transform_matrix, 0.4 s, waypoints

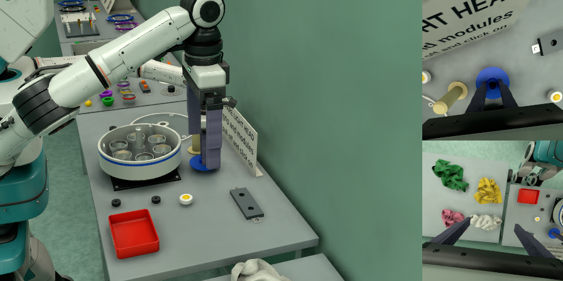R 462 -423 404, 0 0 -100, 0 100 0, 128. L 614 140 37, 0 0 -100, -15 -99 0, 34. Camera 246 -1251 866, 24 85 -47, 96 -27 0
right matrix: -1.000 0.001 0.001 0.462 0.001 1.000 0.001 -0.423 -0.001 0.001 -1.000 0.404; gripper: 0.128
left matrix: 0.988 -0.153 -0.003 0.614 -0.153 -0.988 -0.001 0.140 -0.003 0.002 -1.000 0.037; gripper: 0.034

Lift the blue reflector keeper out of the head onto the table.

left matrix: 0.988 -0.154 0.000 0.613 -0.154 -0.988 -0.001 0.140 0.000 0.001 -1.000 0.018; gripper: 0.054
